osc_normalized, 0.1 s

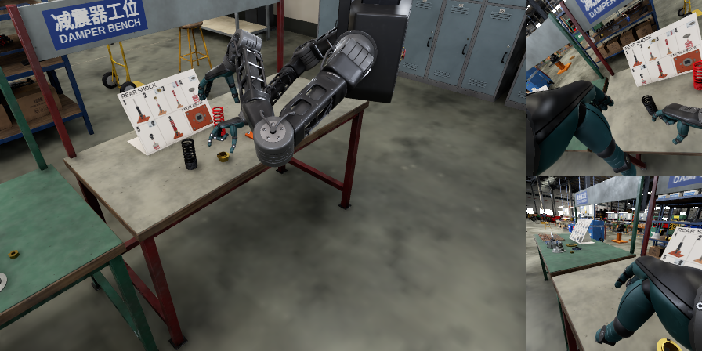R 523 163 970, 10 58 -81, 94 20 26, 53, tips 15 0 124, 16 93 125, 6 44 74, -10 40 66. L 456 241 1229, 4 -4 -100, -100 -2 -4, 96, tips 15 12 123, 21 -106 124, 4 -106 125, -13 -107 122. Base. Camera -103 1252 1748, 30 -74 -60, -93 -36 -3

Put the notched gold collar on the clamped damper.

[0.003, -0.095, -0.016, -0.002, 0.058, -0.117, -0.09, 0.000, 0.000, 0.000, 0.000, 0.000, 0.000, 0.000, 0.000, 0.000, 0.000, 0.000, 0.000, 0.000, 0.000, 0.000, 0.000, 0.000, 0.000, -1.00, 0.000, 0.000, 0.000, 0.000, 0.000, 0.000, 0.000, 0.000, 0.000, 0.000, 0.000, 0.000, 0.000, 0.000, 0.000]
